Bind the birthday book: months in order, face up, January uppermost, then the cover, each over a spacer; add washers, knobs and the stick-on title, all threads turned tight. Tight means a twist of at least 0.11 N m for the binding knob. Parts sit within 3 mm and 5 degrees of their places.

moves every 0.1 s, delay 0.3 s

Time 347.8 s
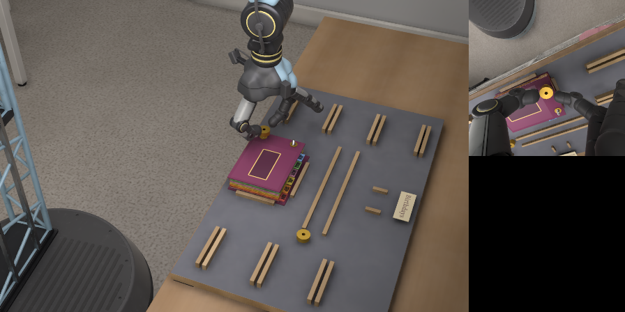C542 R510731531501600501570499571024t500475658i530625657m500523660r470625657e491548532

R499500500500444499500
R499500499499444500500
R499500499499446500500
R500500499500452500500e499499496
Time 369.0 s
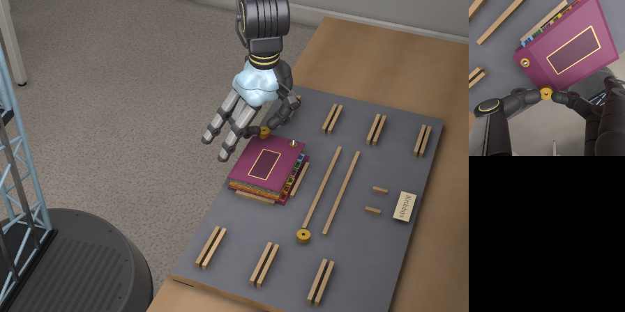C542 R509732530501600501409501458016t500478658i530611668m500518660r470616664e491554564

R500500501500543500500e499502507
R500500501500543500500
R500500501500543501500t500501500m500498499
R500500501501541501500t500501500m500499500e500502504
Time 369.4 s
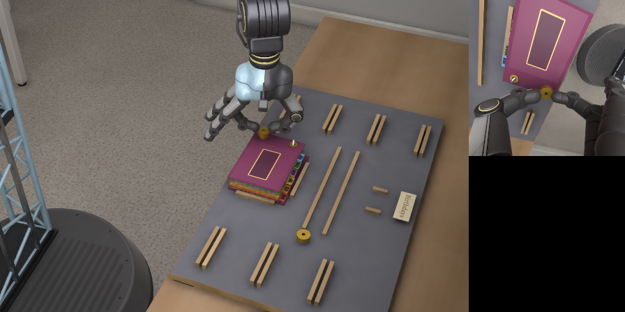C542 R509732531501600501400500509016t500478658i530611668m500518660r470616664e491554566

R500501500501534500500t500499500m500501500
R500501500500520500500
R499501500500501500500t500499500m500502500
R499500500500480500500t500499500m500502500
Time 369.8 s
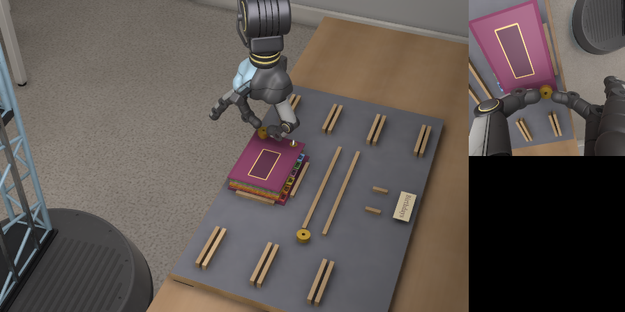C542 R509732531501600501427500569017t500477658i530611668m500518660r470616664e490555568

R499500499500466500500t500497500m500503500e500500499
R500500499499459500500
R500500500499457499500t500499500i500504497m500502500r500502498e500499499
R500499500500457499500i500509494r500505496
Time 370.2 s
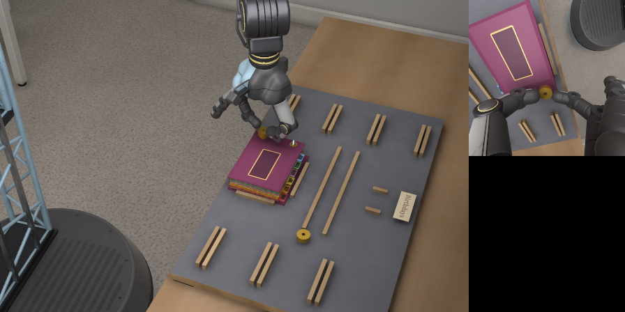C542 R509733531501600501423500564020t500476658i530611668m500520660r470616664e491555568

R500499499500457500500t500501500i500511492m500501500
R501500499500457500500i500509493e501499494
R500500499500457499500r500505495
R500500499500457499500i500503497r500504496e501499492
